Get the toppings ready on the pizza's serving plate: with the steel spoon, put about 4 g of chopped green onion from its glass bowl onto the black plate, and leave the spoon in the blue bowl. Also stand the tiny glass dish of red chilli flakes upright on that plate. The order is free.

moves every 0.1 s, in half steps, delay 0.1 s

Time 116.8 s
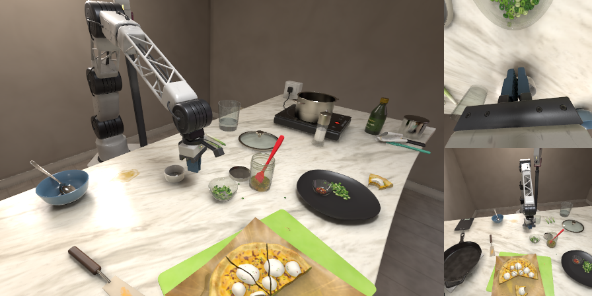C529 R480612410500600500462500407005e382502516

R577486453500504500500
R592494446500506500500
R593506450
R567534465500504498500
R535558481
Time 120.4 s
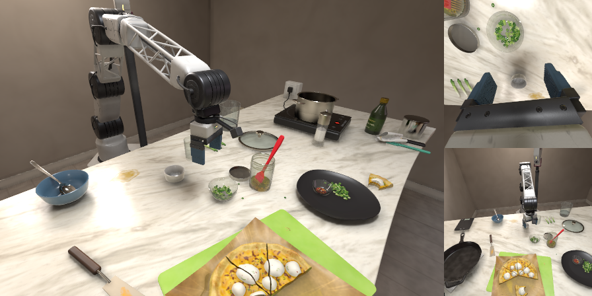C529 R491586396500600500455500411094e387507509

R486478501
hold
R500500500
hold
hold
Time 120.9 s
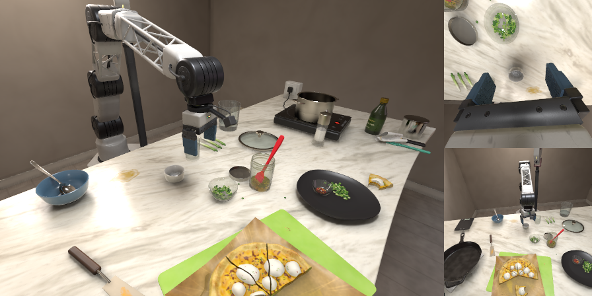C529 R487580395500600500454500411094e384505510

hold
hold
hold
hold
hold
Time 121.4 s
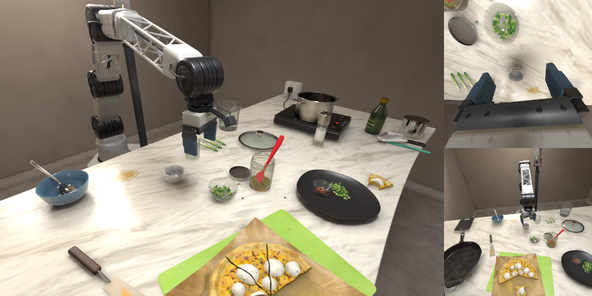C529 R487580395500600500454500411094e384505510

done
